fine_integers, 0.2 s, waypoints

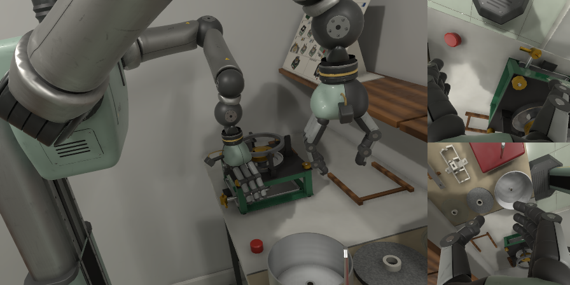R 520 -220 1146, 0 0 -100, -96 26 0, 51, tips 0 -35 145, 23 33 146, 0 34 147, -23 33 147. L 379 131 926, 1 0 -100, -28 96 0, 126, tips 0 95 132, 23 -92 134, 0 -93 134, -23 -93 134. Base. Camera 263 -748 1448, 6 92 -38, 98 -14 -17
51960,-22025,114580,-19049,24974,47,5100,0,-3478,14503,2303,3309,14638,0,3391,14656,-2303,3346,14682,37923,13084,92569,-4495,31015,-47,12610,0,9501,13154,2303,-9237,13429,0,-9334,13386,-2303,-9309,13397,0,0,0

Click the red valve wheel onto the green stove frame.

52164,-22219,114412,-19043,24985,72,5161,0,-3515,14507,2303,3301,14713,0,3358,14651,-2303,3361,14606,38090,12923,92525,-4505,31023,-27,12610,0,9493,13201,2303,-9268,13425,0,-9290,13406,-2303,-9268,13441,-1122,-1158,394
